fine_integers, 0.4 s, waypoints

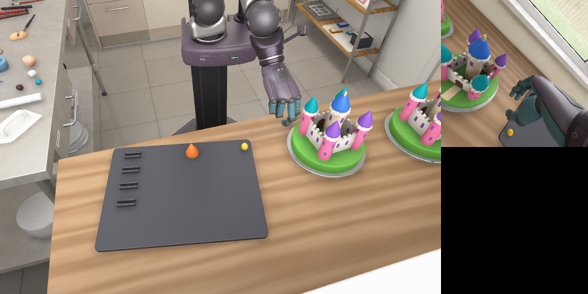R 575 158 141, -1 1 -100, 94 33 0, 29, tips 15 25 124, 24 68 126, 6 68 125, -10 40 66, -21 39 60. Camera 1131 -51 678, -65 5 -76, 9 100 -1
57515,15778,14090,-18103,-25562,-59,2875,1496,2468,12439,2402,6839,12575,611,6848,12537,-966,4040,6621,-2094,3932,5953

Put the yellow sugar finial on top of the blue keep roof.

56857,6569,5873,-17127,-26338,-44,2905,1507,2438,12447,2410,6857,12580,610,6849,12542,-970,4044,6658,-2136,3934,6001
